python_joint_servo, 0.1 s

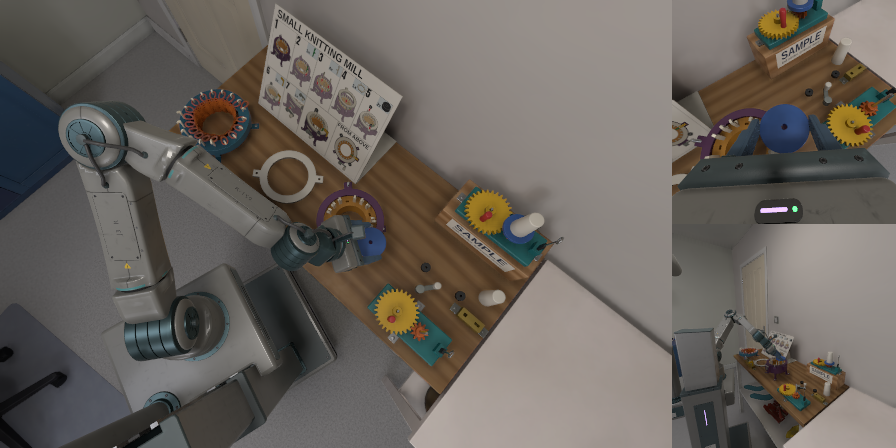R joints 22 53 -96 138 -73 -46 -79, 2 -463 183, -17 -67 -72, -97 25 0, 69. Torso joints 483. Base. Camera -108 -324 937, 24 -12 -96, -51 -86 -2
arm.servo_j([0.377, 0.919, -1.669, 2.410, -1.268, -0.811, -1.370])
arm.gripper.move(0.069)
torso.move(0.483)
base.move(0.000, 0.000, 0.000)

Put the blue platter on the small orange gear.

arm.servo_j([0.548, 0.896, -1.641, 2.382, -1.247, -0.852, -1.464])
arm.gripper.move(0.053)
